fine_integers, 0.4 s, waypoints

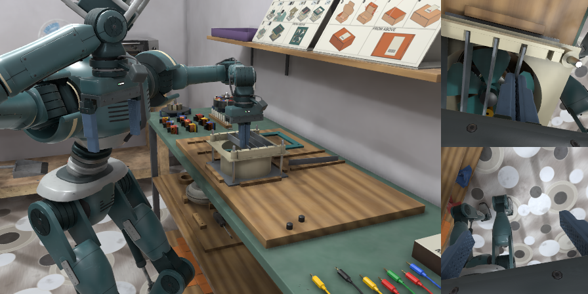R 299 -268 1099, 0 0 -100, 0 -100 0, 110. L 353 252 939, 4 -3 -100, -67 -74 0, 2. Base. Camera 814 -831 1333, -43 84 -33, 89 45 1
29939,-26801,109924,-31412,0,5,11000,35332,25193,93931,29173,-11187,832,179,0,0,0

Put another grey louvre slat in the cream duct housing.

29947,-26808,109933,-31411,1,4,11000,35315,25194,93919,29174,-11189,820,1579,4,-7,-2
